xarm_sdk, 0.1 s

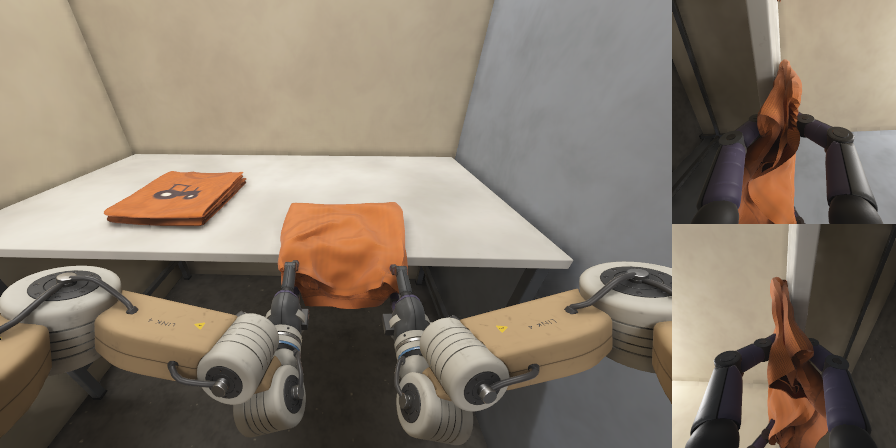R 527 -116 808, 100 1 1, 1 0 -100, 2, tips 0 -9 144, 0 10 145. L 535 82 812, 100 1 1, -1 0 100, 3, tips 0 10 144, 0 -10 145. Base. Head 0 31. Camera 147 0 1161, 85 0 -53, 0 -100 0
right.set_servo_cartesian([527.1, -116.4, 808.2, -89.6, -0.2, -89.4])
right.set_gripper_position(15)
right.move_thumb(0.0, -9.1, 144.0)
right.move_index(0.0, 9.7, 144.8)
left.set_servo_cartesian([534.5, 82.3, 811.7, 89.2, -0.2, 90.3])
left.set_gripper_position(22)
left.move_thumb(0.0, 9.8, 144.4)
left.move_index(0.0, -10.0, 145.2)
base.move(0.0, 0.0, 0.0)
head.move(0.0, 31.5)

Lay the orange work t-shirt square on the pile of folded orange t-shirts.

right.set_servo_cartesian([530.2, -116.7, 820.8, -92.0, -0.2, -89.4])
right.set_gripper_position(0)
right.move_thumb(0.0, 20.0, 125.4)
right.move_index(0.0, -32.4, 112.8)
left.set_servo_cartesian([537.6, 83.3, 824.1, 91.5, -0.3, 90.3])
left.set_gripper_position(0)
left.move_thumb(0.0, -20.1, 124.8)
left.move_index(0.0, 33.9, 111.5)
base.move(-0.1, 0.0, 0.0)
head.move(0.0, 31.6)
